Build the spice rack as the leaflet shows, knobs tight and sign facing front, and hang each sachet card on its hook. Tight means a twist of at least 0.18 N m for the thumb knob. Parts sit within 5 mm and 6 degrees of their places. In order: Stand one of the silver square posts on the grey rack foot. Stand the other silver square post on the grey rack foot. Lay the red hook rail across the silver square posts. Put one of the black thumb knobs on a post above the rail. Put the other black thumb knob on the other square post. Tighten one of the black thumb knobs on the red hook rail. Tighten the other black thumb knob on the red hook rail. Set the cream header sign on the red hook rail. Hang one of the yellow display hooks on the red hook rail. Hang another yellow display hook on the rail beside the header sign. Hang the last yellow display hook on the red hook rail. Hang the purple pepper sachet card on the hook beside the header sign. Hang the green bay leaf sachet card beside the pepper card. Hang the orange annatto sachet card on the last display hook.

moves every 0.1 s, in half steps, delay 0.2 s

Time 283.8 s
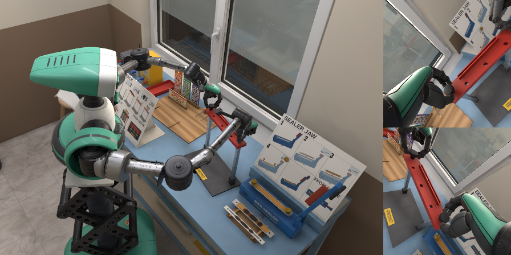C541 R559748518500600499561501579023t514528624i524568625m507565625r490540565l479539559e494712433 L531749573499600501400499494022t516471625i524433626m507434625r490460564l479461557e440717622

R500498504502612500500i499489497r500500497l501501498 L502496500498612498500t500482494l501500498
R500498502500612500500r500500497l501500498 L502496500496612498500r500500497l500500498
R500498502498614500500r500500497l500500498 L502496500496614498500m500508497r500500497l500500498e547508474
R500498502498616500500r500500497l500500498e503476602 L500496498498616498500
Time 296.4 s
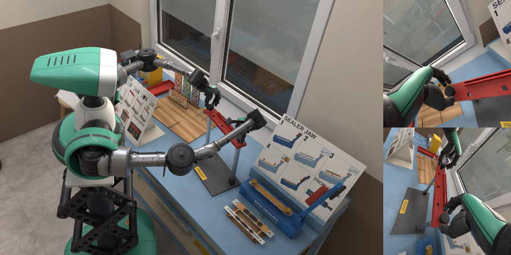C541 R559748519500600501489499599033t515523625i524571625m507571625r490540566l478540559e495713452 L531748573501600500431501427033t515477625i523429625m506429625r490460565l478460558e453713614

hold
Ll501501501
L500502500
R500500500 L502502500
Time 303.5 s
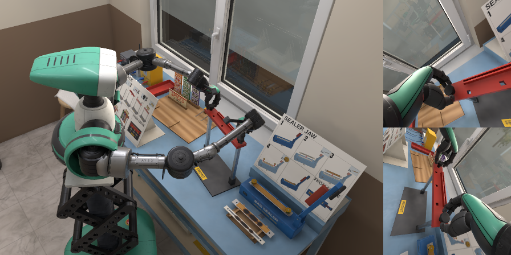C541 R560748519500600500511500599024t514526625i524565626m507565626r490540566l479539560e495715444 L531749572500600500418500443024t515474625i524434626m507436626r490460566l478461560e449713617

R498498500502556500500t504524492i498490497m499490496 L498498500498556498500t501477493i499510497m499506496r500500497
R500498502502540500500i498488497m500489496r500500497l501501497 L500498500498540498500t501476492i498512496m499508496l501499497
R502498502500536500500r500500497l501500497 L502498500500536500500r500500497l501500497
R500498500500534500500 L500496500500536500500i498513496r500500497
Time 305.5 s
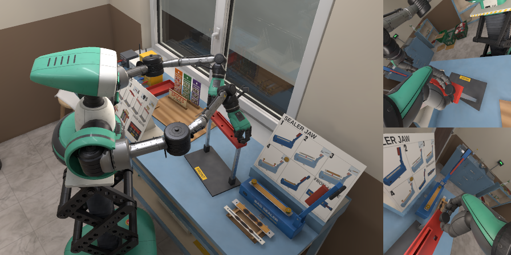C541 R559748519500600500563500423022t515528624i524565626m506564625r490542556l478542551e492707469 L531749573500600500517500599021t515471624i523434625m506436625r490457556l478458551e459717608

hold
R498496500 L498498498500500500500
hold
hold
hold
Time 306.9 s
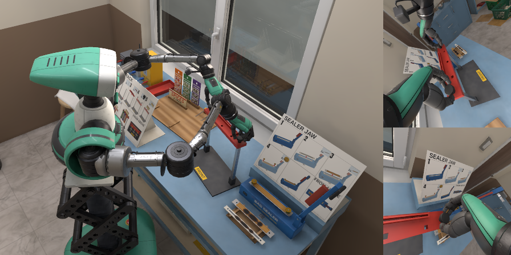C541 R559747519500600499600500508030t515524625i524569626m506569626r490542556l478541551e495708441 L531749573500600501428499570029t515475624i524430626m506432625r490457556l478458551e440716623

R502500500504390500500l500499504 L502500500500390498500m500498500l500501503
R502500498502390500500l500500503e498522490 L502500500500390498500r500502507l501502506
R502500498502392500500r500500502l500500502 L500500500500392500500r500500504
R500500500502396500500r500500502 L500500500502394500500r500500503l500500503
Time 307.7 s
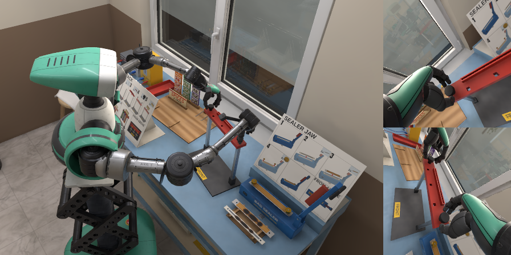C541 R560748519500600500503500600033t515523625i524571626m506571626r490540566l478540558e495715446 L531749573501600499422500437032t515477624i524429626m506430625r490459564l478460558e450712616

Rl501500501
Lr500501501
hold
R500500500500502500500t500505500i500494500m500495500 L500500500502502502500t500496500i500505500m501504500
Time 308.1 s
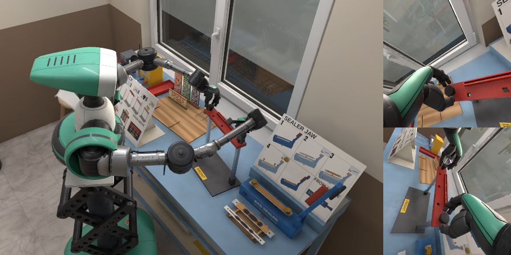C541 R559748519500600500490500599033t515523625i524571626m506571626r490540566l479540559e495713452 L531749573501600500432501427032t515477624i524429626m506430625r490459566l479461559e453712614

R500500500500508500500t500506500m500494500 L502498500500508502500
R498500500500512500500i500493500m500494500 L500498500500512500500i500506500
R498498498500514500500t500502500i500498500m500494500 L498498500500514500500t500496500i500506499m500504500
R500498500500528500500t501504499i499497499m500498499 L498500500500530500500t500501500i500501499m500504500
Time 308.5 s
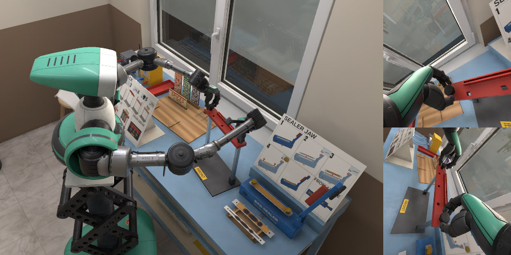C541 R559748519500600500494500600025t515526625i524566626m506566626r490540566l479540559e495714450 L531749573500600500429500430026t515474624i524434626m507433625r490460566l479461559e452711615

R502498498500564500500t502514496i499493498m500494497r500500498l500500498 L500500500500564500500m500504500
R500498500500586500500t503523493i498490497m499491496r500500497e492500416 L500500500500586500500t500496499i500502500m499500500
R498498500502574498500t503525492i498488496m499490495l500500497 L498498500500574498500t500486497i499507499m499502499r500500498l500500499
R498498502502550500500i498487496m499489495r500500497 L498498500498552498500t501478494i499511497m499505497r500500497l500500497
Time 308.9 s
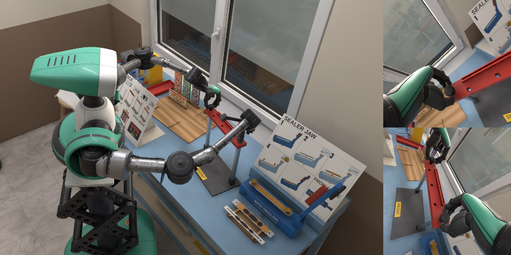C541 R560748519500600499532501595023t515527624i524565626m507565625r490540565l479540558e495715438 L531749573500600501408500461025t515476624i524434625m506437625r490460566l479461559e445713620

R500498500502538500500r500500497l501500498 L500498500498538498500t501476493i498513496m500509496l501500497e477496513
R502496500500536500500r500500497l501501498 L502498500498534500500t502478493r500500497
R500496500500536500500r500500497l501501498 L500498500500534500500i498513496r500500497l501499498
R500496500500536500500 L500498500500536500500l501500498
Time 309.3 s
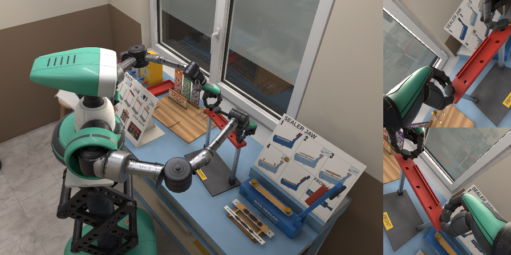C541 R559748519500600500560500580022t514528624i524564625m506564625r490540561l479540555e494714433 L531749573500600500400500492021t515472624i524435625m506437624r490460563l479461557e440713623

R498498500500552500500m500489496r500501497l500500498 L498498500500554500500r500500497l500500498
R498498500500582500500 L498498500498582500500l500500498
R498498502500602500500 L498498500498604498500
R498498502500610500500t504524492r499501498l500501498 L500496500498612498500r500499498l500499498
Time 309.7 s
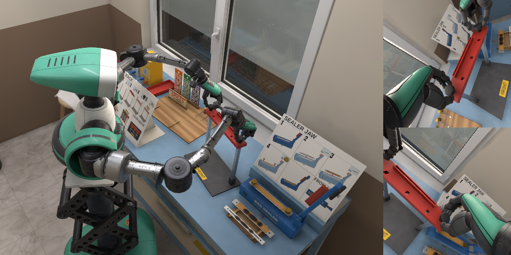C541 R559748519500600500586500552022t514528624i525564625m506565625r491541558l479541553e494711433 L531749572499600501405499531021t515472624i524435625m506437624r490460560l479461554e437714624

R498498502500612500500 L500496500498614498500e545508476
R500498500500616500500 L500496498498616500500
R500498500498616500500t505524492r500502499l500501499 L500496498500616498500i497514496r499499498l500499499
R498498500498614502500e486490631 L500498498500614498500
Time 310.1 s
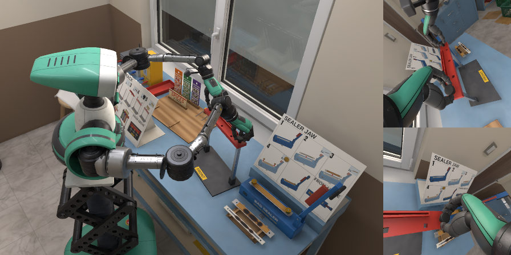C541 R560748519500600501597500477022t514528624i525564625m506565625r490541556l479542551e495708447 L531749573500600501454500589021t515472624i524435625m506436624r491459558l479460552e445716620

R494498500498598502500 L498498498498596500500
R494498500498556500500e481486571 L498496498500556502500r500498499l500499499
R494498498498520500500
L496496498502504500500
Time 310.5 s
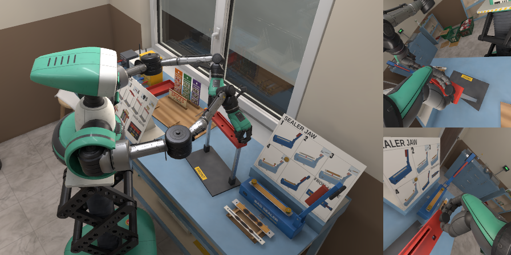C541 R560748519501600501564500423022t514528624i525564626m506565625r490543556l478542551e492706468 L532749573500600499516501599021t515472624i524435626m506436624r490458556l478459551e459716608

hold
hold
hold
hold
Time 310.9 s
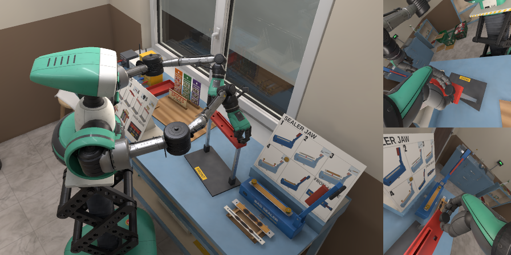C541 R559748519501600500563500422022t515528624i525564626m506564625r490543556l478542551e492706469 L531749573500600500517500598021t515472624i524435626m506436624r490457556l478458551e459716608

R498498500 L498496500
L498494500
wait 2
L498496500
Rt504520494i498489497m499490496 Lt501482494i498512496m500507497
R498498500500496500500t502509498i499496499m500496499 L498496500500496500500t500492498i499505499m500503499
R500498500500488500500t500499500i500501500m500501500 L498496500500486500500t500501500i500499500m500499500
R500498500500454500500i500501500 L498496500500452500500m500499500
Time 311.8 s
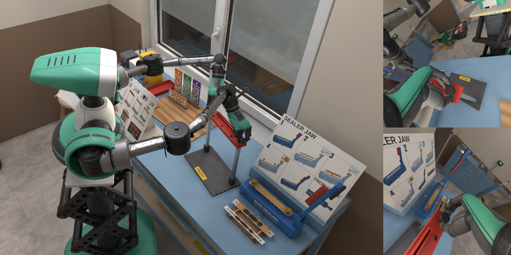C541 R559748519501600500564500423022t515528624i525565626m506565625r490543556l478542551e492706469 L531749573500600500516500599022t515472624i523435626m506436625r490457556l478458551e459716608

R500498498500414500500t500499500i500502500m500502500 L498496502502414500500t501502500i500498500m500498500e429500561
R498498498502388500500t500498500i500502500m500502500 L496498500502388500500t501502500i500498500m500498500
R498498496502380500500t500496500i500505500m500505500 L496498498500380500500t501504500i500496500m500496500
R500498498502382500500r500499502l500499501e497512396 L498500498498382500500t500503500
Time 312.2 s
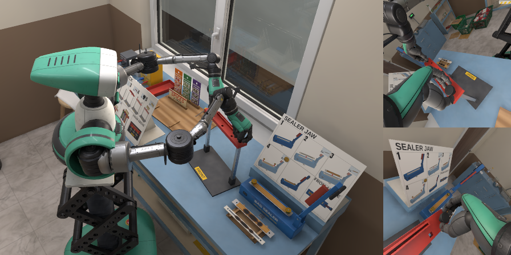C541 R559748519500600500593500464027t515525625i525567626m506567626r490543556l478542551e495706452 L531748573500600502466499594027t515475624i524432626m506433625r490457556l478458551e448716618

R502498498500388500500t500498500i499503500r500498506l501498505 L500500500498388500500
R502498500502390500500r500498505l501497505 L502502500500390498500r500501502l500501501
R500502500502392500500r500497505l501498506 L500502500500392498500m500499500r500502506l501502505
R502500498502392500500r500498503l500500503 L500500500500392500500r500501505l500502504
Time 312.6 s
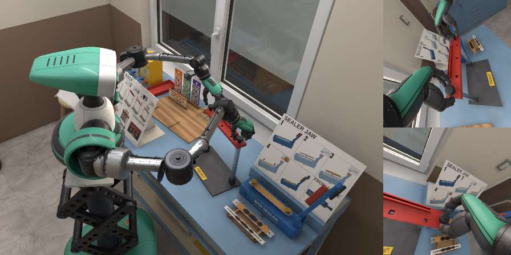C541 R559748519500600499591501542034t515522625i524571626m506571626r490541560l479540555e494710435 L531748573499600500409499541033t515477624i524429626m506430625r490457556l478458551e437714624

R502500498502392500500r500499503l500500503 L500500500500390500500i500500499r500501503l501502506e539486480
R502500500502392500500 L502500498502392500500r500502504
R500500500502400500500r500500502 L502500500502400500500l501501504
R500498502502408500500r500501501l500500501 L500500500502408502500
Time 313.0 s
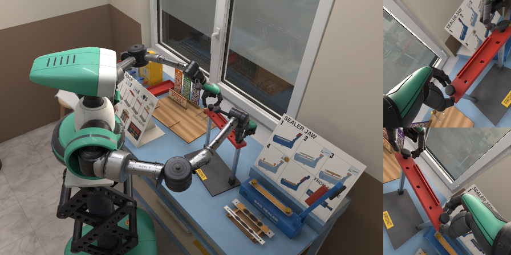C541 R559748518500600499538501593034t515522625i524571626m506571626r490539564l479539558e495715437 L531748573501600499405500468033t515478624i524429625m506429625r490459562l479461557e443711621

R498500502502430500500r500501501 L498500500502430502500r500500502
R498500502502462500500r500501501 L498500500502462502500
L498500500502488502500r500499501
Lr500499501
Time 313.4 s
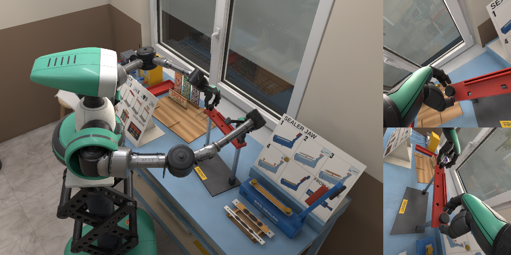C541 R559748519500600501490499599034t515522625i524571626m506571626r490540565l478539559e495714451 L531748573501600499431500427033t515478624i524429625m506429625r490461565l479461559e452711614

hold
hold
hold
R500500500 L500502500
hold
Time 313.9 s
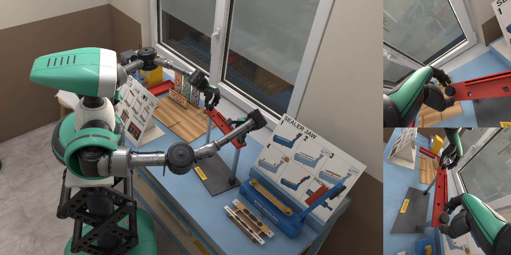C541 R559748519500600501490499599034t515522625i524571626m506571626r490540566l478539559e495714452 L531748573500600500432500427033t515478624i524429625m506429625r490460566l479461559e453711614

hold
hold
R500500500500506500500t500506500i500493500m500494500 L500500500500506500500t500496500i500504500m500505500
R500500500500512500500 L500500500500512500500e494494504
R500500498500514500500i500493500m500494500e501498476 L500498500500514500500t500496500
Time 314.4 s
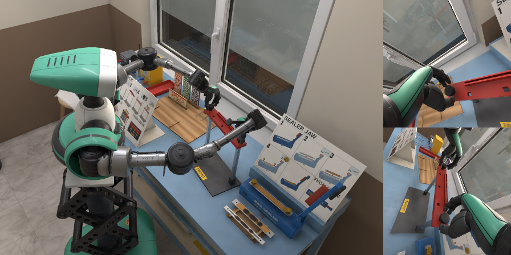C541 R559748519500600501490499599034t515522625i524571626m506571626r490540566l478539559e495714451 L531749573500600500432500427033t515478624i524429625m506430625r490460566l479461559e453711614

R500498500500520500500t500501500i500498500m500494500 L500498500500520500500t500496500i500504500m500505500
R500498498498552500500t501505499i499496499m500497499 L500500500500552500500t500501500i500504500m500505500
R500500500500588500500t501514496i499492497m500494497r500500498l501500498 L500502500500588500500m501500500
R498498500500606500500t503523493i498488496m499492496r500500497 L498500502500606500500t500496499i499500500m500501499
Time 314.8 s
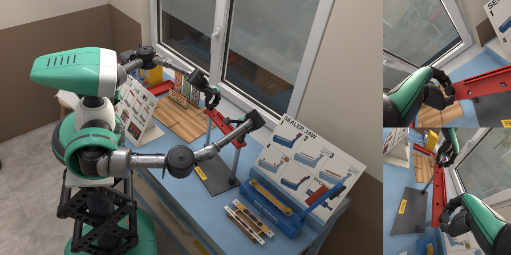C541 R560748519500600500504500600025t515525625i524566626m506564626r490540566l478539559e495714444 L531749572500600500422500437025t515474624i524434625m506435625r490460566l479461559e449711617

R498498500502606500500t503525492i498487496m499491496l501500497 L498498500498608498500t500485497i499503499m500503498r500500498l500499499
R498498500502608500500t504524492i498486496m499490496r500500497 L498498500498608498500t501477494i499507498m499509497r500500497l501500497e453504524
R500498502502610500500r500500497l500500498e502486510 L500498502498610498500t501477493i499511497m499511496
R500498502500612500500l500500498 L500496502498612498500r500500497l501500497
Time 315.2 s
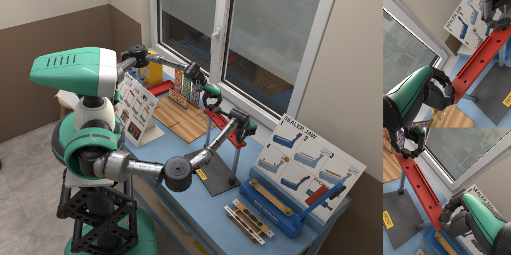C541 R559748518500600500568500573021t513528624i524565626m506564625r490540563l479539557e494712432 L531749572499600501400499504023t516473624i523434625m506436625r490460565l479461559e438713624

R500498502500612500500r500500497l500500498 L502496500496612498500t500478493i499512496m500512495r500500497l500500497
R500496502498614500500 L502496498496614498500m500511496
R500498502498616500500t505523493r500501497l500501498e503474604 L500496498498616498500r500500497l500500498
R498498500498616502500 L498496498498618498500t498478493l500499498
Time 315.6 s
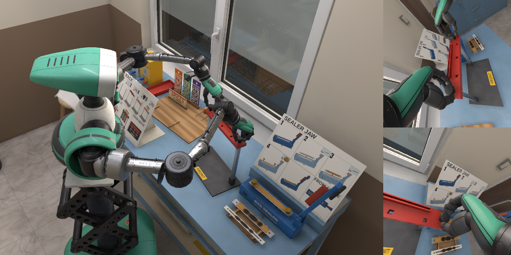C541 R559748518500600501600500504021t513528624i525565626m506564625r490540560l479540554e495710443 L531749573500600501431499572021t517472624i524434625m506437625r490460561l479461555e442716622

R498496500498614500500 L498496498498616500500t496478493r500499497e587492432
R498498500500482500500t507524492r499501498l500501498 L498498498500482500500
L498498500t493479493i498513496l500499499
R492498494 Lt494478492m501509496r499499498l500499499
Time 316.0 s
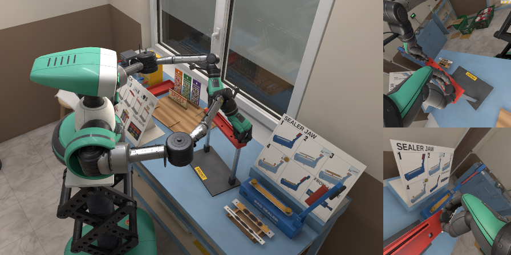C541 R560748519501600501577500436021t511528624i525564626m505564625r491541558l479541553e494707458 L532749573500600500499500600020t521472624i524434625m505439625r491459558l479460553e452716614

Rm500493497r500502499
Lt500478493i498510497m501512495r499499499l500499499
R502500502
Rt504533486i496480493m500487494 Lt502468487i497515495m499517492r500499500
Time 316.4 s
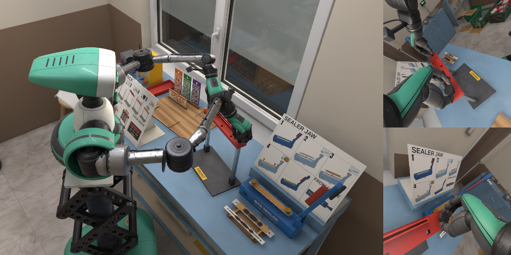C541 R559748519501600501593500463021t516528624i525565626m505562625r490542556l478541551e495708451 L531749573500600500467500594021t514472624i525436625m506436626r490458556l478459552e447716618

Rt505538483i496478491m500485493 Lt503464484i496517494m499519491
R498498500500510500500t505539482i496476491m500484493 L498498500500510500500t503463483
R500498500500528500500 L500498500500528500500i497518493m500519490r500499499
R500500502500544500500t505539482 L500498500500544500500
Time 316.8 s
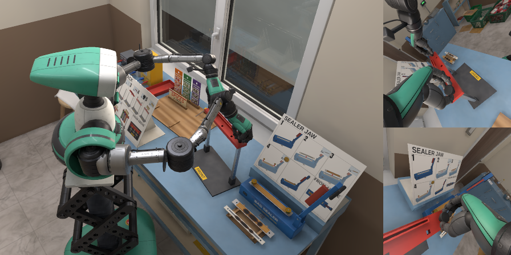C541 R560748519500600501593500463020t516528624i524565626m505562625r490543556l478541551e495708452 L531749573501600500467500595020t514471624i524436625m505436625r490458556l478458551e448716618

R498500502500550500500 L500498500500550500500
R498500500500550500500 L498498500500550500500
R498500498498550500500t511540482i495478491m500483492 L498498500500550500500
R498500500498540500500 L496498500500540500500t495465484i496521492m501516492
